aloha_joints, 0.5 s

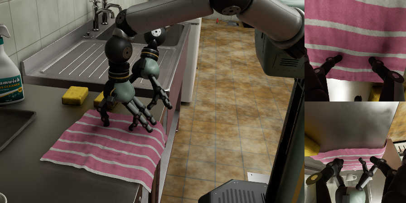R joints 108 -16 -113 68 -32 16 20, 540 327 57, 13 58 -81, -98 19 -2, 68, tips 0 -43 145, 23 103 129, 0 42 146, -23 102 129. L joints -53 139 33 85 -62 28 -60, 580 416 22, -1 2 -100, 99 -11 -1, 62, tips 0 41 145, 23 -102 129, 0 -38 146, -23 -102 129. Torso joints 666. Camera 381 1247 529, 11 -89 -45, -99 -14 4
[-0.932, 2.423, 0.568, 1.475, -1.087, 0.497, -1.045, 0.49, 0.000, 0.041, 0.145, 0.023, -0.102, 0.129, 0.000, -0.038, 0.146, -0.023, -0.102, 0.129, 1.881, -0.281, -1.974, 1.187, -0.562, 0.282, 0.352, 0.54, 0.000, -0.043, 0.145, 0.023, 0.103, 0.129, 0.000, 0.042, 0.146, -0.023, 0.102, 0.129, 0.666]

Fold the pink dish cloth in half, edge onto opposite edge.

[-0.940, 2.427, 0.565, 1.471, -1.086, 0.504, -1.046, 0.42, 0.000, 0.036, 0.145, 0.023, -0.103, 0.129, 0.000, -0.033, 0.147, -0.023, -0.103, 0.129, 1.880, -0.285, -1.975, 1.180, -0.562, 0.287, 0.351, 0.54, 0.000, -0.044, 0.145, 0.023, 0.103, 0.129, 0.000, 0.043, 0.146, -0.023, 0.103, 0.129, 0.665]
